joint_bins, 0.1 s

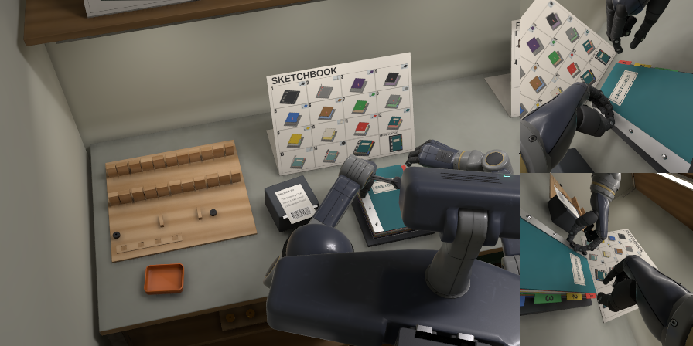R joints 2 49 -19 42 78 -61 -99, 658 27 97, 38 41 -83, 4 89 46, 9, tips 15 30 124, 15 64 126, 6 44 74, -10 40 66, -21 39 60. L joints 28 33 -47 86 13 -72 17, 575 153 62, 0 1 -100, -100 10 0, 13, tips 15 -34 124, 23 -62 125, 6 -61 125, -9 -40 61, -21 -39 55. Torso joints 603. Base. Camera -494 141 1422, 61 18 -77, 23 -97 -4

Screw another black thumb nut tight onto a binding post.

128 128 128 128 128 128 128 24 128 128 128 128 128 128 128 128 128 128 128 128 128 128 128 133 136 127 117 163 129 79 0 128 128 128 128 129 128 128 129 127 128 128 128 128 128 128 128 128 128 128
